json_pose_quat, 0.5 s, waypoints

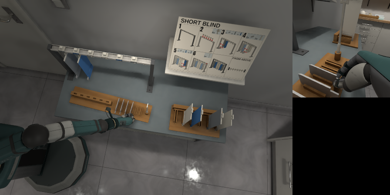R 662 388 38, 7 54 -84, 100 -9 2, 1, tips 15 39 125, 21 55 125, 4 54 126. Base. Camera 789 163 1316, -3 27 -96, 99 15 1
{"arm": {"position": [0.662, 0.388, 0.038], "rotation": [0.183, -0.705, -0.649, -0.218], "gripper": 0.001, "thumb": [0.015, 0.039, 0.125], "index": [0.021, 0.055, 0.125], "middle": [0.004, 0.054, 0.126]}, "base": [0.000, 0.000, 0.000]}

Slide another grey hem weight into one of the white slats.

{"arm": {"rotation": [0.183, -0.706, -0.649, -0.218], "gripper": 0.000, "thumb": [0.022, 0.084, 0.097], "index": [0.019, 0.026, 0.109], "middle": [0.005, 0.038, 0.116]}}
